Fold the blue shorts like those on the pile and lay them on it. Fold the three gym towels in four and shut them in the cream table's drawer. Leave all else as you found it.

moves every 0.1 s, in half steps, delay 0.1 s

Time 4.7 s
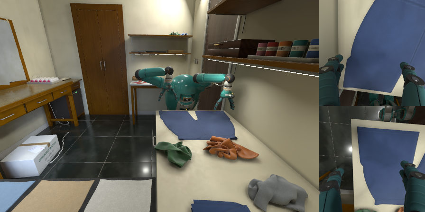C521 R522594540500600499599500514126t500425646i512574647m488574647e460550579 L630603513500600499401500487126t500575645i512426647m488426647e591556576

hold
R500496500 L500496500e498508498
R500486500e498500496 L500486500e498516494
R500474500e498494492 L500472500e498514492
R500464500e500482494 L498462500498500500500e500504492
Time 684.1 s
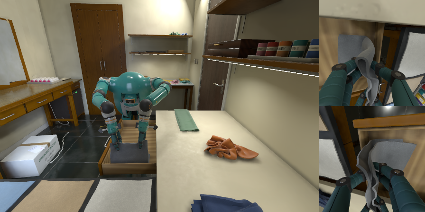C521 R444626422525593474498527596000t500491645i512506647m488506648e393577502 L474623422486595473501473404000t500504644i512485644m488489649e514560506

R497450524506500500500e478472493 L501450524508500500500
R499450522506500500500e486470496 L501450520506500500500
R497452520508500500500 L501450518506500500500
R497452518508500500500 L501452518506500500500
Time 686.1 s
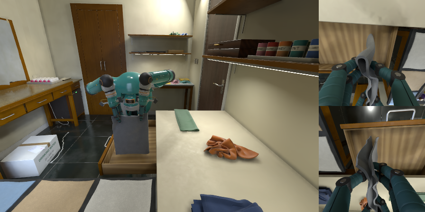C521 R444594444525597494499506600000t500491645i512506648m488506648e384564501 L474592444486599494501494400000t500504644i512485645m488489649e520541512

R498504516 L500502516502500500500
R500504516 L502502516
R498502516 L502504516502500500500
R498502516502500500500 L502504514502500500500
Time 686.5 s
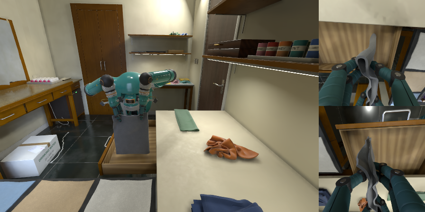C521 R444595447525597496499505600000t500491645i512506648m488506648e381565501 L474592448486599495502495400000t500504644i512485645m488489649e522541513

R498506516504500500500 L502506516
R499510518 L501508518504500500500
R499510518504500500500e488504500 L501510518
R497510518 L499510518504500500500
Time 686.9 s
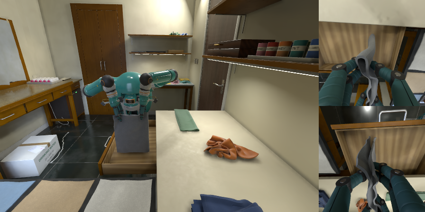C521 R444596450525597497498503600000t500491645i512506648m488506648e379568500 L474593451486599496501496400000t500504644i512485645m488489649e525541514

R497512518504500500500 L499510520
R497514520 L501512520504500500500
R499510520 L501510520
R499512522 L501510522
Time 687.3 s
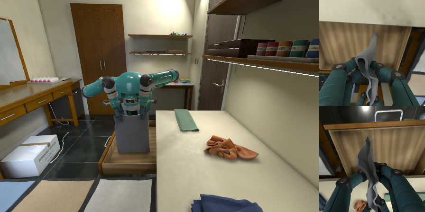C521 R444599455525597500498501600000t500491645i512506648m488506648e376569501 L474596455486599499501499400000t500504644i512485645m488489649e527541515

R499512522 L501512522
R497512522502500500500 L499512522e514494510
R497512520 L499512522
R497512520 L501512522
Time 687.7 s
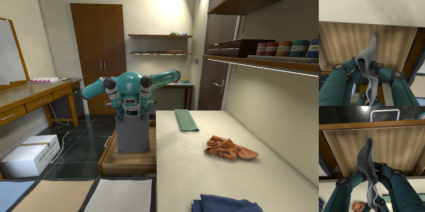C521 R444601459525597500498501600000t500491645i512506648m488506648e373573501 L474599460486599500501500400000t500504644i512485645m488489649e531541517

R499512520 L501512520
R499514518 L501512520
R500514516 L499512518
R497512518 L499512518
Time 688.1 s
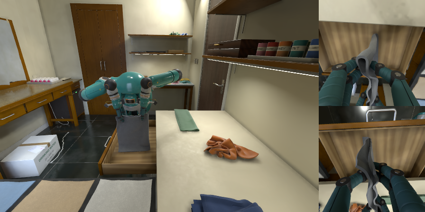C521 R444604464525597500498500600000t500491645i512506648m488506648e370575501 L474601464486599500501500400000t500504644i512485645m488489649e534541519

R497512518 L499512518t500474483
R499514518 L501514518
R499522520 L501520522
R499528526 L501528526
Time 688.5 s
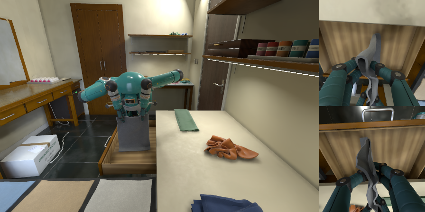C521 R444607467525597500498500600000t500491645i512506648m488506648e368578501 L473604468486599500501500400000t500504644i512485645m488489649e536542520

R499532528 L499532528e514502508
R499532528 L499532528
R497532526 L501530526
R497530524504500500500 L501530524502500500500
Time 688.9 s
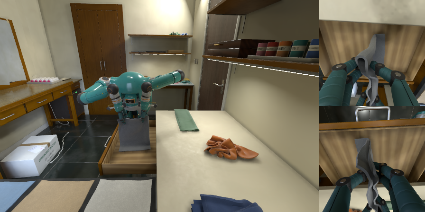C521 R444613472525597500498500600000t500491645i512506648m488506648e365583502 L473610473486599500501500400000t500504644i512485645m488489649e539543521

R499528522 L499528522504500500500
R499530522504500500500 L499530522504500500500
R499530522 L501530524504500500500
R499528522504500502500 L501528522504500500500
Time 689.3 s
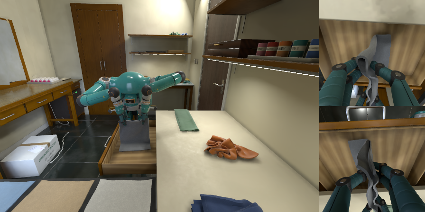C521 R443620478525597502498498600000t500491645i512506648m488506648e363588504 L473617478486599501501502400000t500504644i512485645m488489649e540545521

R497524518504500502500 L501524518
R500520514504500500500 L502520514504500500500
R500520512 L500518512e498502498
R498518512504500500500 L500520510504500500500e498502498
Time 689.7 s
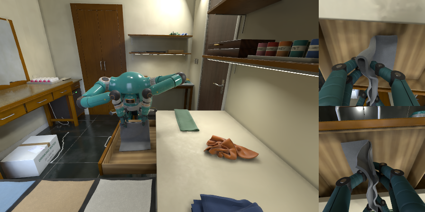C521 R443625482524597505498496600000t500491645i512506648m488506648e362591505 L473623482486599504501504400000t500504644i512485645m488489649e542547521

R498518512e492506502 L500518510e502504496
R500518510504502500500 L502518510504500500500e500506498
R500510506 L502510508
hold
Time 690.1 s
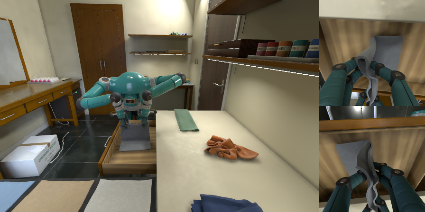C521 R443629484524597507499494600000t500491645i512506648m488506648e361593505 L473627485486599506501507400000t500504644i512485645m488489649e541548521

hold
hold
hold
R498504490502500500500 L502504488502500500500
R499510480506500500500 L503510480506500500500
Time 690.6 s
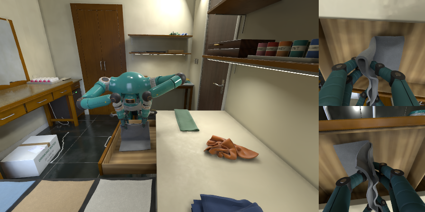C521 R443630484524597507499493600000t500491645i512506648m488506648e361593505 L473627485486599507501507400000t500504644i512485645m488489649e541548521

R501512476508500500500 L501512476508500500500
R501512476506500500500 L501512476506500500500
R499512476506500500500 L503514478506500500500
R499514476506500500500 L503514478506500498500
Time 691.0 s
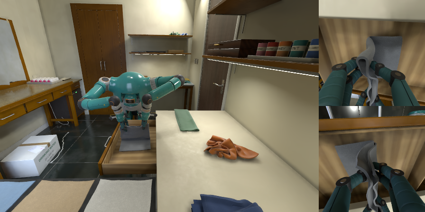C521 R443633480524596512498488599000t500492645i512506648m488506648e363594505 L473630480485598512501512401000t500503644i512485645m488489649e539551518

R501514476506500500500 L503514478506500498500
R499514478506500500500 L501516480506500500500
R499514478506500500500 L501516480506500500500
R501514476506500500500 L503516480506500500500
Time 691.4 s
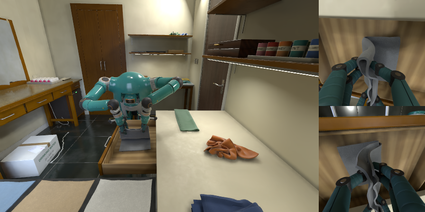C521 R443635475524596517498483599000t500492645i512506648m488506648e367594505 L473633476486598516501516401000t500503644i512485645m488489649e535554515

R501516476506500500500 L503520478506500500500
R499520476506500500500 L501522478508500500500
R499522476506502500500 L501524478508500500500
R499522476508502500500 L503524478506500500500e474516485
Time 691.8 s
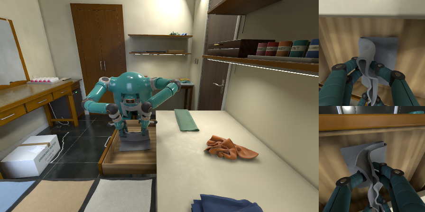C521 R443640470524595522498478598000t500492645i512506648m488506648e371594504 L473638471485596522501522403000t500503644i512485645m488489649e531559512

R499522476508500500500 L503524478508500498500
R499520476506500500500 L503524478508500498500
R499520482506500500500 L502524484506500500500
R500516486t500528483 L502520488504500500500
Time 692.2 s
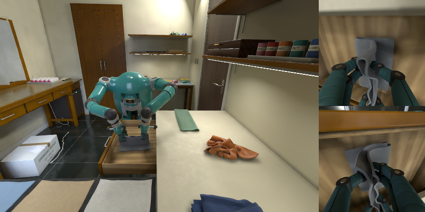C521 R444645465524593527498472596000t500492645i512506648m488506648e377594504 L473643467486595527501528404000t500503644i512485645m488489649e525564509

R498514488504500502500 L502518490504500500500
R498514490504500502500 L502518490504500500500
R498516490504500500500 L500520492504500500500
R498516488504500500500 L502518492504500500500
